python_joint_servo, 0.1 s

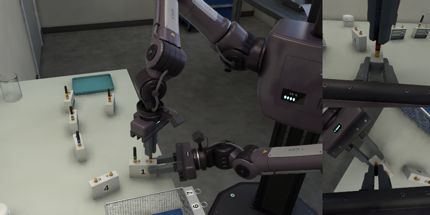R joints -21 134 18 114 -62 31 -126, 434 -339 99, 0 0 -100, 99 -10 0, 7. L joints 86 -10 -123 88 20 -38 -84, 431 -334 39, 49 -85 -21, -87 -50 0, 25. Torso joints 565. Camera 1002 8 692, -73 -40 -56, -49 87 1
right.servo_j([-0.374, 2.337, 0.308, 1.993, -1.084, 0.548, -2.205])
right.gripper.move(0.007)
left.servo_j([1.504, -0.177, -2.150, 1.538, 0.344, -0.669, -1.470])
left.gripper.move(0.025)
torso.move(0.565)

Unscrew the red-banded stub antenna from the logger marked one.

right.servo_j([-0.351, 2.372, 0.261, 2.001, -1.030, 0.569, -2.686])
right.gripper.move(0.000)
left.servo_j([1.504, -0.178, -2.147, 1.535, 0.338, -0.667, -1.468])
left.gripper.move(0.000)
